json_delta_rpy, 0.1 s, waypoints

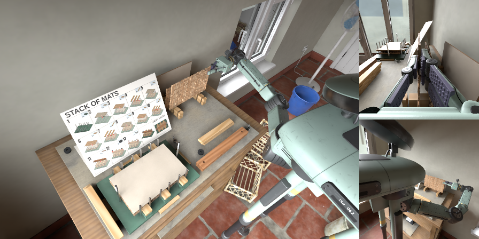R 763 17 201, -26 97 0, 97 26 0, 5. Base. Camera 22 644 891, 55 -36 -76, -44 -89 11

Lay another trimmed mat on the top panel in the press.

{"arm": {"position": {"x": 0.2, "y": -0.2, "z": 7.4}, "rotation": {"roll": 0.1, "pitch": 0.4, "yaw": 0.3}, "grip": 0.00}, "base": {"forward": -0.1, "left": 0.3, "turn_left": 0.0}}
